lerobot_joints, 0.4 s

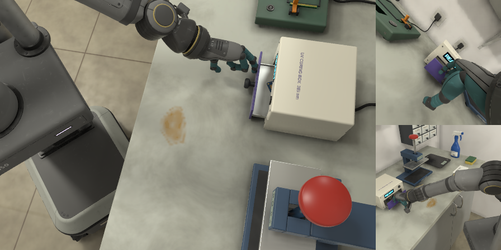R joints -102 36 -41 101 -46 3 77, 309 507 35, 19 20 -96, 68 68 28, 46, tips 13 -1 102, 12 79 103, 5 36 62. Torso joints 529. Camera 586 244 689, -33 15 -93, 55 84 -6
{"j1.pos": -102.2, "j2.pos": 36.2, "j3.pos": -41.5, "j4.pos": 101.2, "j5.pos": -46.1, "j6.pos": 3.0, "j7.pos": 77.4, "grip.pos": 57, "thumb_x.pos": 12.8, "thumb_y.pos": -1.0, "thumb_z.pos": 101.9, "index_x.pos": 12.3, "index_y.pos": 78.9, "index_z.pos": 103.4, "middle_x.pos": 5.4, "middle_y.pos": 36.3, "middle_z.pos": 62.1, "t1.pos": 528.9}

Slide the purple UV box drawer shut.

{"j1.pos": -96.5, "j2.pos": 40.3, "j3.pos": -38.0, "j4.pos": 94.4, "j5.pos": -45.5, "j6.pos": 2.7, "j7.pos": 76.8, "grip.pos": 58, "thumb_x.pos": 12.8, "thumb_y.pos": -1.0, "thumb_z.pos": 101.9, "index_x.pos": 12.0, "index_y.pos": 80.0, "index_z.pos": 103.3, "middle_x.pos": 5.4, "middle_y.pos": 36.3, "middle_z.pos": 62.2, "t1.pos": 528.9}
